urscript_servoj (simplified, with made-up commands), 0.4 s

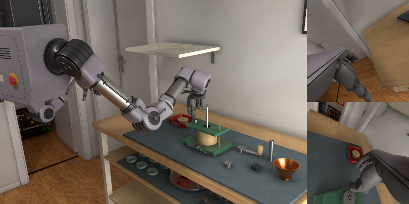R joints 31 23 86 46 -88 -36, 595 -358 127, -1 1 -100, 77 63 0, 49, tips 21 15 124, 23 80 125, 5 80 125, -11 40 66, -27 38 60. L joints 21 2 108 2 -92 1, 556 283 150, 0 0 -100, -100 0 0, 96, tips 15 12 123, 26 -105 124, 5 -106 125, -16 -106 122, -40 -102 103. Torso joints 524. Base. Camera -636 -1011 641, 78 55 -30, 57 -82 -5
right: servoj([0.5373, 0.4072, 1.4976, 0.8030, -1.5319, -0.6219])
right: rq_move(124)
right: set_thumb([0.021, 0.015, 0.124])
right: set_index([0.023, 0.080, 0.125])
right: set_middle([0.005, 0.080, 0.125])
right: set_ring([-0.011, 0.040, 0.066])
right: set_little([-0.027, 0.038, 0.060])
left: servoj([0.3630, 0.0385, 1.8828, 0.0362, -1.5996, 0.0118])
left: rq_move(0)
left: set_thumb([0.015, 0.012, 0.123])
left: set_index([0.026, -0.105, 0.124])
left: set_middle([0.005, -0.106, 0.125])
left: set_ring([-0.016, -0.106, 0.122])
left: set_little([-0.040, -0.102, 0.103])
set_torso([0.524])
set_base([0.000, 0.000, 0.0000])

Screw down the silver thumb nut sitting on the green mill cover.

right: servoj([0.4942, 0.4943, 1.5223, 0.8908, -1.5126, -0.6277])
right: rq_move(129)
right: set_thumb([0.015, 0.017, 0.124])
right: set_index([0.024, 0.080, 0.125])
left: servoj([0.3604, 0.0395, 1.8859, 0.0377, -1.6012, 0.0124])
set_base([0.000, 0.000, -0.0003])
